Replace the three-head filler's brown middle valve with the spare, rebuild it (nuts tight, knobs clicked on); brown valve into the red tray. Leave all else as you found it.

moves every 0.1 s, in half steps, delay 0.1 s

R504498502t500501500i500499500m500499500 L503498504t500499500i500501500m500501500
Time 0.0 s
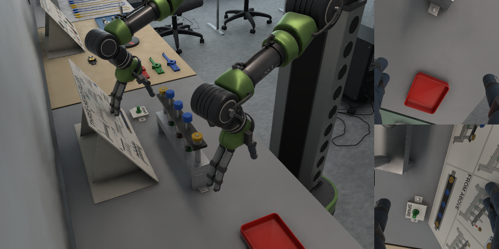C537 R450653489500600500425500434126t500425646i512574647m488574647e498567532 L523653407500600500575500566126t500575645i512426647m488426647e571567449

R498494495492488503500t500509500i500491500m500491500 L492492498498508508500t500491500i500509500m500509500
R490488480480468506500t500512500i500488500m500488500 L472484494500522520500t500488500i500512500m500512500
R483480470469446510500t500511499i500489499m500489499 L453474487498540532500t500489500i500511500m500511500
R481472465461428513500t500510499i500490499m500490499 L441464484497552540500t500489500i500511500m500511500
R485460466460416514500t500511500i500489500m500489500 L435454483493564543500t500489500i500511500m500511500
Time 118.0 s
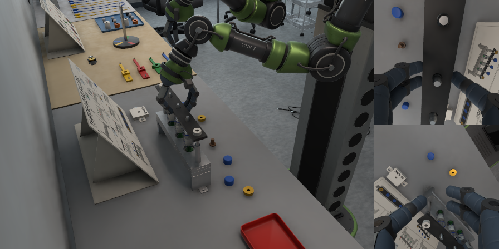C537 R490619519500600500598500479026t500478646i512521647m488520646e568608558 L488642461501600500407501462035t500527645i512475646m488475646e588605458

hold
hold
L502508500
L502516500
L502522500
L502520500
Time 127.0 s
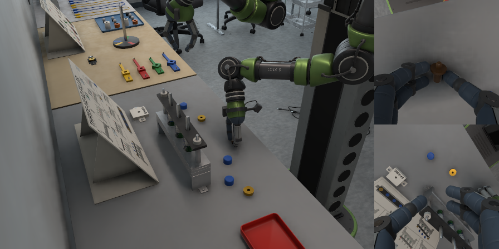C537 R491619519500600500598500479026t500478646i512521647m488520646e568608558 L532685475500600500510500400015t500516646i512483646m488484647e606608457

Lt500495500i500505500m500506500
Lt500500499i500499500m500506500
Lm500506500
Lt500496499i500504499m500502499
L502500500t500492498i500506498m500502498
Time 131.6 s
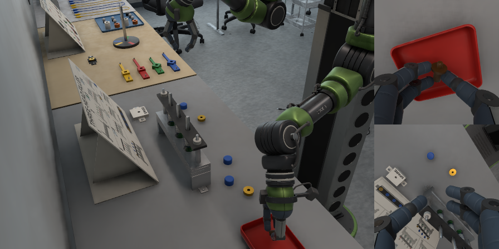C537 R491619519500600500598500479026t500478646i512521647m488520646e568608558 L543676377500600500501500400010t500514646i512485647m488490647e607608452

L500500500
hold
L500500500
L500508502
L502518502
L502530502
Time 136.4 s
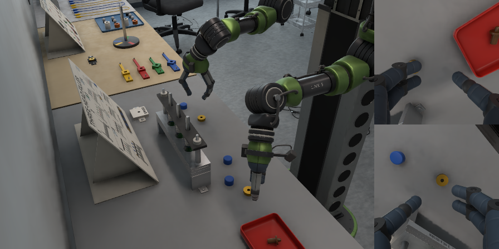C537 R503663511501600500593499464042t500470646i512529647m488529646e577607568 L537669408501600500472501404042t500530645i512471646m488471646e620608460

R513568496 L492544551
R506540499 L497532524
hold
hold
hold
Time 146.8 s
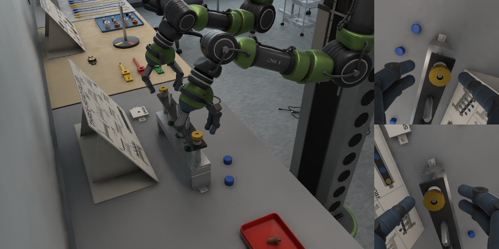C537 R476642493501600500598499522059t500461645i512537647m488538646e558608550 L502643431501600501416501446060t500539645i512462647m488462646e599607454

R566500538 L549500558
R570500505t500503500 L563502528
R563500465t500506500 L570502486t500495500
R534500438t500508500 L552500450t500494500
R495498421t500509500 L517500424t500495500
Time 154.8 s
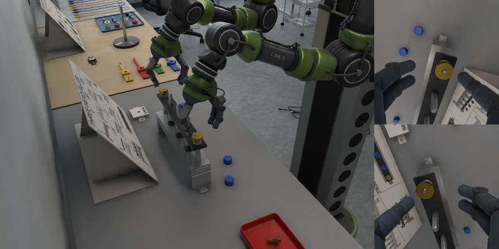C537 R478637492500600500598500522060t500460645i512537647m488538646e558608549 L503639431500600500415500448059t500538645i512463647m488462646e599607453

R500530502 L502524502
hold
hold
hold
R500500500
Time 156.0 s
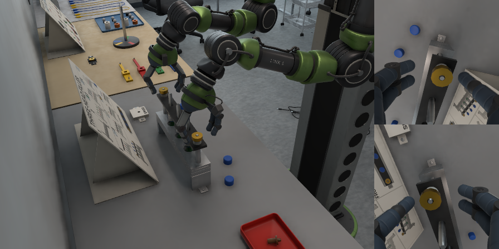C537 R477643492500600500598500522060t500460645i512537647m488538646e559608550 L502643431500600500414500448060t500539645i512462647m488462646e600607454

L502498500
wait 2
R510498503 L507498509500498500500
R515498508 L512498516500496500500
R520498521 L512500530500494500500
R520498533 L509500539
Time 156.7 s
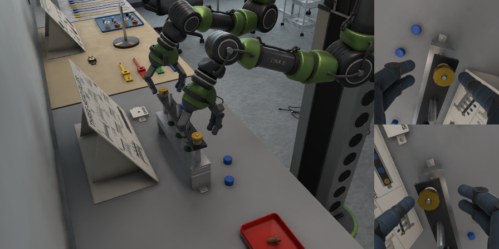C537 R478643493500600500598500522060t500460645i512537647m488538646e560608551 L503643432500600500415500447060t500539645i512462647m488462646e601608454

R523500539 L510500546
R529500538 L516498544
R539500529 L527498538t500498500
R546498516t500503500 L537498529
R549498498t500504500 L547498514t500497500
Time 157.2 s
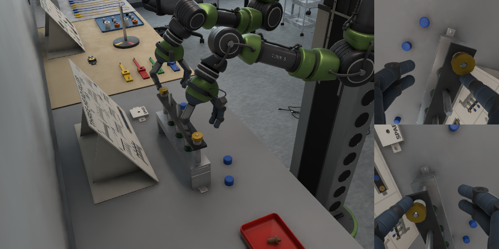C537 R482643499500600500598500522063t500458645i512537647m488538646e565608555 L505643439500600500416500446062t500541646i512462647m488462646e604608455

R546498484t500505500 L548498500t500497500
R539498467t500505500 L545500482
R526498455t500504500 L536500468
R509500449 L522500456
R492500451t500499500 L508500453t500502500
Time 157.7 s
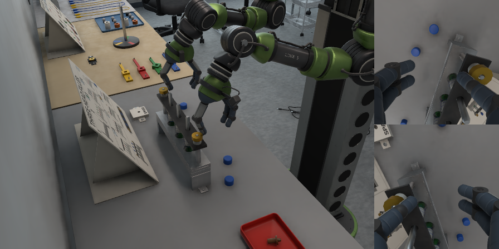C537 R490643495499600500598500521057t500464645i512537647m488538646e567608557 L514643438500600500416500446056t500536645i512462647m488462646e612608455

R477500463t500498500 L492500455
R465498473t500495500 L477500463t500504500
R459498489 L463500475t500505500
R455498502t500494501 L455498488t500506500
R457500519t500494501 L453498504t500507500
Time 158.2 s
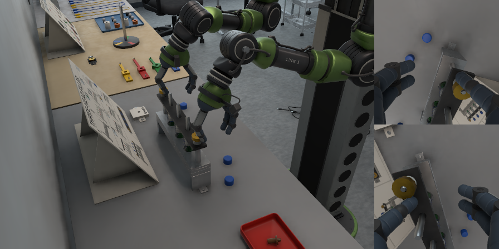C537 R485643489500600500598500522057t500464645i512537647m488538646e562608552 L511643431500600500416500446057t500536645i512462647m488462646e609608455

R465500534t500494501 L455498520
R480500544 L465498536t500504500
R496498550t500499500 L480496544
R512498546t500502499 L496496546t500498500
R523498541t500504499 L511498544t500496500
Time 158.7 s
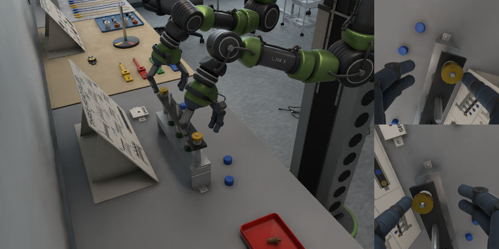C537 R479643495500600500598500522063t500457646i512537647m488538646e561608552 L504643435500600500416500446064t500543645i512462647m488462646e602608454

R524498535 L525498538
R516498530 L537500529t500496500
R490498513t500503500 L545500514
R465498489t500501500 L548500502
R455500460 L547500498t500497500
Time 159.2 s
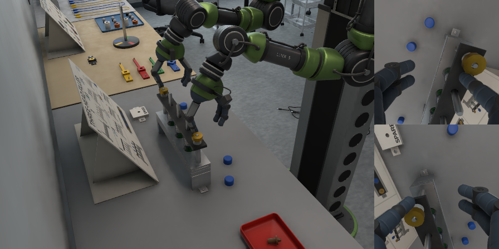C537 R481643501500600500598500522059t500461645i512537647m488538646e566608556 L508643441500600500416500446061t500540645i512462647m488462646e606608455

R457498440 L536500501
R473498446 L500500512500500500500
R487498464 L463498521t500501500
L432498507
L424498480
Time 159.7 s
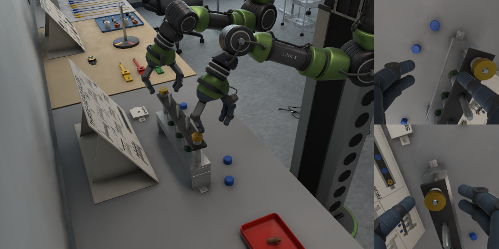C537 R475643492500600501598500522059t500461645i512537647m488538646e558607549 L510643442500600500416500446059t500538645i512462647m488462646e610608455

L439498442
L460498418
L483498427
L496498453
hold
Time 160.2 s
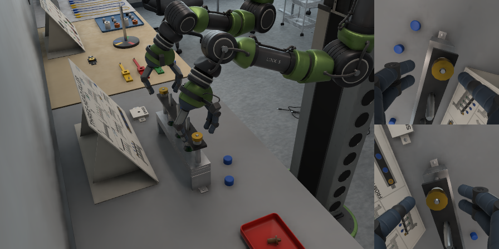C537 R475643492500600500598500522059t500461645i512537647m488538646e557607549 L500643432500600500416500446059t500539645i512462647m488462646e599607454

hold
hold
hold
hold
hold
R500500500500492498500t500508500i500492500m500492500 L502500500500492500500t500492500i500508500m500508500
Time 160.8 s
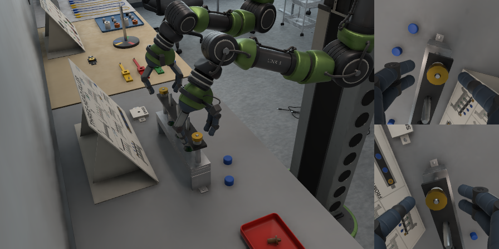C537 R475643492500600500598500522059t500461645i512537647m488538646e557607549 L500643430500600500416500446059t500539645i512462647m488462646e599607453

R500502500501486496500t500504500i500497500m500497500 L502500500500480500500t500496500i500503500m500503500
R498502500501482496500t500517496i500486497m500486498 L502500500500462500500t500482497i500514498m500513498
R498502500501484496500t500505500i500495500m500495500 L500500500500444500500t500495500i500505500m500505500
R500502500500488498500t500503501i500496501m500496501 L500500500502428500500t500496501i500505501m500504501
Rt500504500i500496500m500496500 L500500500502418500500t500497500i500503500m500503500
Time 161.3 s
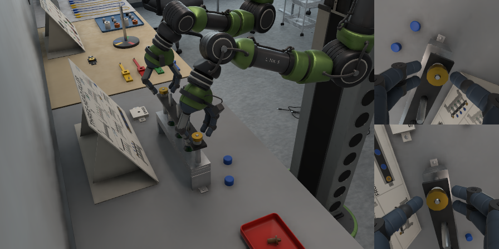C537 R474644492502600501596498529037t500474644i512527645m488528646e557607549 L501643430500600500425500434037t500526644i512472646m488472646e597607453

R502500500t500521493i500483495m500483495 L500500498500412500500t500480494i500515496m500515497
Rt500506499i500495499m500495499 L502500498500410498500t500501500i500501500m500502500
Rt500493502i500504501m500504501 L502500498500412498500
Rt500490503i500507502m500508503 L504498501500418498500t500508502i500493502
L502498500500428498500t500504501
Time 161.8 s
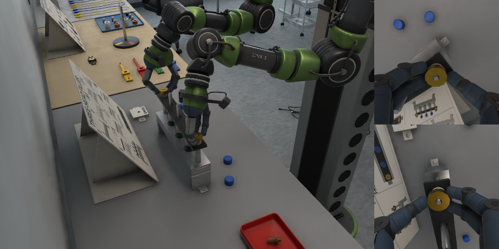C537 R474644492502600501595498532026t500479644i512522645m488522645e556607549 L500644430500600502470501404030t500524645i512477646m488477646e590606453

Rt500498501i500502501m500502501 L502498500500442498500t500501500i500499500
L500500498500456498500
Rt500501500 L502500498500470500500
hold
L502500500500492500500
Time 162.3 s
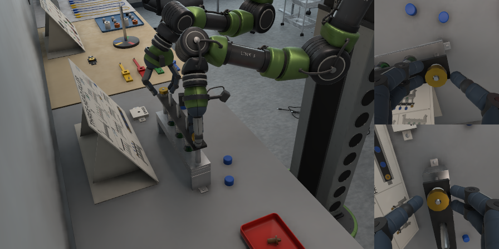C537 R474644492502600501595498532037t500472646i512527647m488527647e557607549 L500644430500600502510502400036t500528645i512474647m488474646e584604453

hold
hold
L502498500
hold
Rt500505500i500495500m500495500 Lt500497500i500504500m500504500
Ri500494500m500494500 Lt500496500i500505500
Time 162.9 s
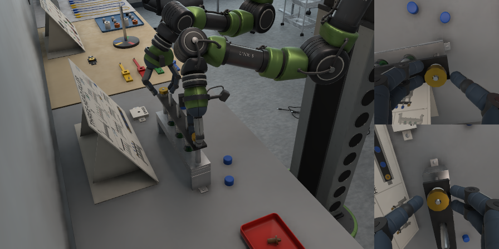C537 R474644492502600501595498532037t500473646i512527647m488526647e557607549 L500644430500600502512502401036t500528645i512474647m488475646e583604453

Rt500505500i500494500m500494500 Lt500496500i500505500m500504500
Rt500505500i500494500m500494500 Lt500496500i500505500m500504500
Rt500505500i500494500m500494500 Lt500496500i500505500m500504500
Rt500505500i500499500m500494500 Lt500496500i500505500m500504500
Rt500502499i500497499m500498499 Lt500496500i500502500m500505500
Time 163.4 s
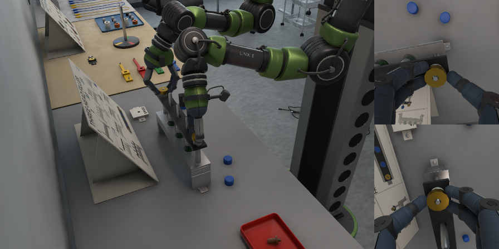C537 R474644492502600501595498532022t500480646i512520648m488518647e557607549 L501644430500600502512502401024t500521645i512481647m488480647e583604453

Rt500509496i500491497m500493497 Lt500498499i500503499m500502499
Rt500517493i500485495m500487495 Lt500490496i500509497m500508497
Rt500519492i500484494m500485494 Lt500482492i500515494m500514494
Ri500484494 Lt500481491i500517493m500516494
Lt500481492
hold
Ri500484494 Lt500482493
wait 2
R502498502500510500500 L502498502500510500500
R502498502500522500500 L502498502500522500500
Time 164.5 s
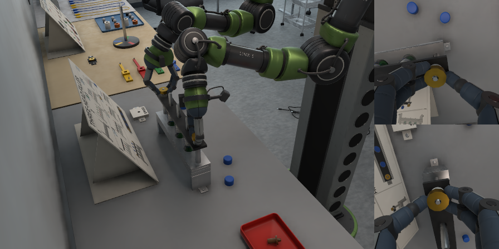C537 R474644492502600501595498532019t500482645i512519647m488517647e557607549 L501644429500600502512502401018t500518644i512483646m488482646e583604453

R502498502500542500500 L502498502500542500500
R502498502500562500500 L500498502500562500500
R502498502500578502500 L500498502500578500500
R502498502500588502500 L500498502500588502500
R504496502500592502500 L500498502500592502500
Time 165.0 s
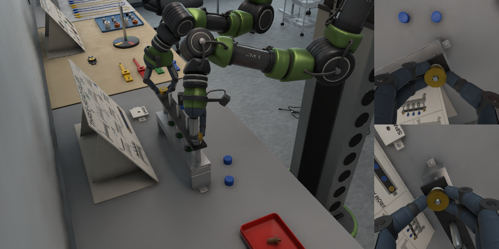C537 R474644492503600500600497500019t500481645i512519647m488517646e555607547 L500644430501600502479503402018t500518644i512483646m488483646e587605453

R504498502500596500500t500520491i500482493m500484494 L500498502500594502500
R504496502500594500500 L500496502500594502500
R504498502500590500500t500521491 L500496502500590502500
R504496502502580500500m500485494 L500496502500578502500
R504496502502568500500 L500496502500566502500
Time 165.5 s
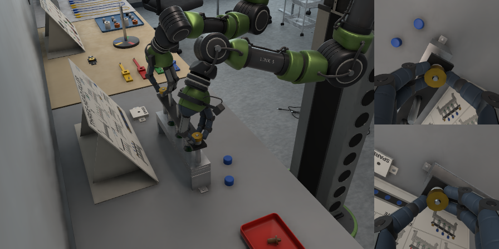C537 R474644492502600498582498443019t500481645i512518647m488516646e551606542 L500644430502600502427503431018t500518644i512483646m488483646e595607453

R504496502502550500500 L500496502500548502500
R504496502500534500500 L502496502500534502500
R504496502500520500500 L502496502500520502500
hold
hold
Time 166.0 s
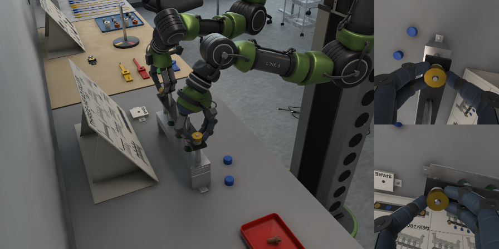C537 R474644492501600498563498422019t500481645i512518647m488516646e547604538 L500644430502600501411502454018t500518644i512483646m488483646e598607453

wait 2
Rt500516494i500487496m500488496 Lt500487495i500512496m500511496
Rt500505499i500495499m500496499 Lt500495499i500504499m500504499
R504494501t500499500i500501500m500501500 L502494502t500501500i500499500m500499500
R504494501t500498500i500502500m500502500 Lt500502500i500498500m500498500
Rt500497499i500503499m500503499 L502494502t500503500i500497500m500497500
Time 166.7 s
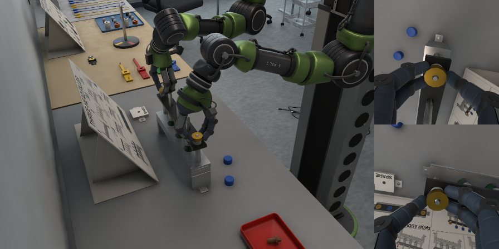C537 R474644492501600498562498422023t500479646i512520647m488518647e547604538 L500644430502600501411502455022t500520645i512481647m488481646e598607453

Rt500497499i500504499m500504499 Lt500504500i500497500m500496500
Rt500492500i500508500m500509500 Lt500508500i500492499m500493500
Lt500506501i500493500
Rt500496500i500504500
Rt500499500 Lm500498500
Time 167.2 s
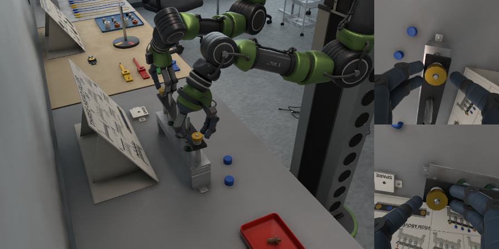C537 R475643492501600498562498422039t500471645i512527647m488526647e547604538 L500643430502600501411502455037t500528645i512473646m488474646e598607453

R502498502500498500500m500499500 Li500501500m500501500
R502498502500490500500t500506499i500495499m500495499 L502500500500490500500t500496499i500504499m500503499
R502498502500478500500t500502500i500499500m500499500 L502500500500478500500t500499500i500501500m500500501
R502500500500458500500t500508499i500494499m500494499 L502500500500458500500m500500501
R502500500500440500500t500499501i500501501m500502501 L502498500500440500500m500499500
R502500500500424500500 L502498500498424500500
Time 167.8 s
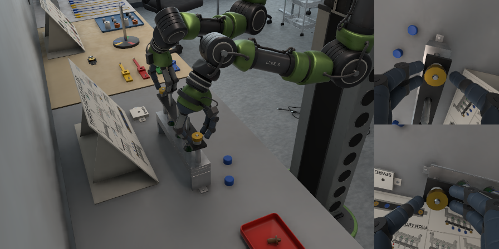C537 R474643492502600499572498430030t500476645i512524646m488523646e548605539 L500644430502600501417502444036t500527645i512474647m488474647e597607453

R502500500500412500500 L502498500498412500500
R502500500500406502500i500501500m500501500 L504500501498404500500
R500500500500402502500 L504500501498402500500
R500500500498406502500 L502500500498404500500
R500500500498410502500 L502500500498410500500
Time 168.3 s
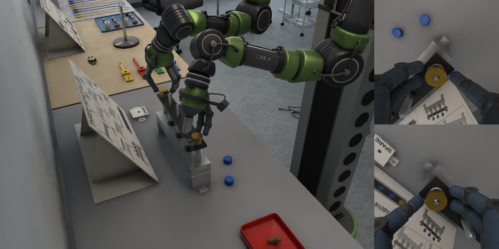C537 R475644492502600500597498474036t500473646i512526647m488526647e553606544 L500644430501600502455502411036t500527646i512474647m488474646e592606453

R500498500498422502500 L502498500498422500500
R500498500500436502500 L502498500500436500500
R500498500500452502500 L502498500500452500500
R502498500500468500500 L502500500500468500500
R502500500498480500500 L502498500500480500500
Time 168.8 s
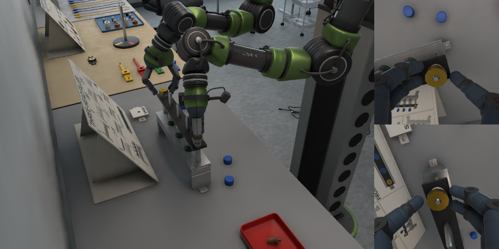C537 R474644492502600501597498524036t500473646i512526647m488526647e556607548 L500644430500600502503502400036t500527646i512474647m488474646e585604453

hold
R502500500500496500500
R502498500
hold
hold
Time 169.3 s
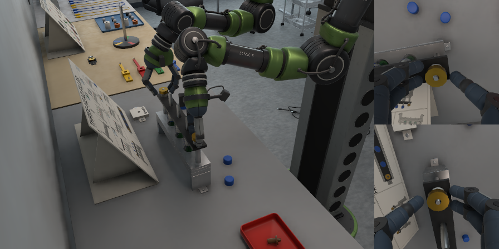C537 R474644492502600501595498532036t500473646i512526647m488526647e557607549 L500644430500600502512502401036t500527646i512474647m488474646e583604453

Rt500505500i500496500m500495500 Lt500496500i500504500m500503500
Ri500495500m500494500 L502500500t500495500i500505500m500504500
Rt500505500i500495500 Lt500495500i500505500m500504500
Rt500505500i500495500m500494500 Lt500495500i500505500m500504500
Rt500505500i500495500m500494500 Lt500495500i500505500m500504500
Rt500505500i500495500m500499500 Lt500500499i500505500m500504500
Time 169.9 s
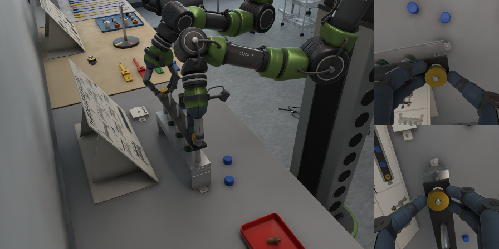C537 R474644492502600501595498532024t500479646i512521647m488520647e557607549 L500644430500600502512502401026t500522646i512479647m488478646e583604453

Rt500505498i500497499m500496498 Lt500501500i500505500m500504501
Rt500513495i500491497m500490496 Li500500499m500504501
Rt500520491i500485494m500483494 Lt500495499i500503499m500502499
Rt500521490i500484493m500482493 Lt500486495i500509497m500507497
Ri500483493 Lt500480492i500515495m500512495
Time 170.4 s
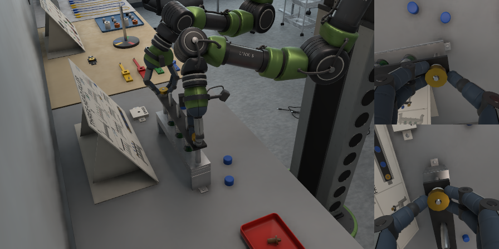C537 R474644492502600501595498532020t500482645i512519647m488518647e556607549 L500644430500600502512502401023t500522646i512482647m488482647e583604453

Lt500485494i500512496m500510496
Li500512496m500510496
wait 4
R504496501
hold
hold
R504496501500510500500 L502496500500510500500
R504496501500522500500 L502496500500522500500
R504496502500542500500 L502498500500544500500
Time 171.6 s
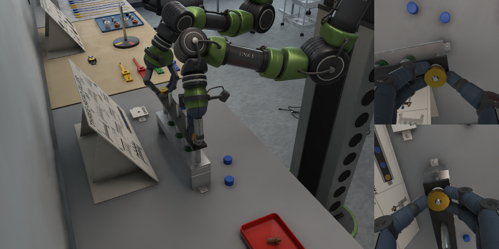C537 R474644492502600501595498530019t500482645i512518646m488518646e557607549 L500644430500600502510502401020t500520645i512483646m488482646e583604453

R504496502500560500500 L502498502500562500500
R504496502500578500500 L502498502500578502500t500484494i500514495m500512496
R504496502500588502500 L500496502500588502500t500486495i500513496m500510497
R504496502500596502500 L502496502500594502500t500484494i500514495m500511496
R504496502500598502500 L500498502500596502500t500482493i500516494m500513495
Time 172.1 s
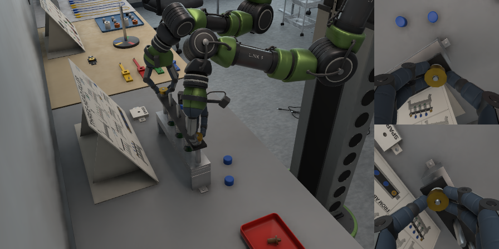C537 R474644492503600500599497489018t500482645i512517646m488517646e555607546 L500644430501600502468503405020t500520645i512482647m488483646e589606453

R504496501500596500500 L502498500500594502500t500480492i500518493m500514495
R504496501502592500500i500486495m500484494 L502498500500590502500m500512495
R504496499502582500500 L502496500500578502500i500519493
R504496499502570500500 L502496498500566502500
R502496498502554500500 L502498498500550502500
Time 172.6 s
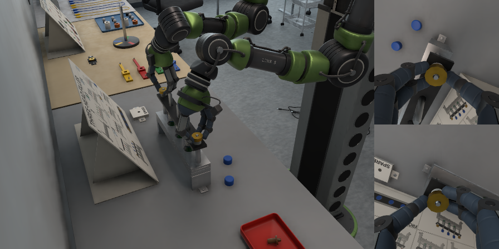C537 R475644493502600498577498437018t500481645i512515646m488518646e550605541 L500644430502600501421502439018t500519645i512482647m488485645e596607453

R502496498500538500500 L502498498500534502500
L502498498500520502500
hold
Ri500489495m500481493
hold
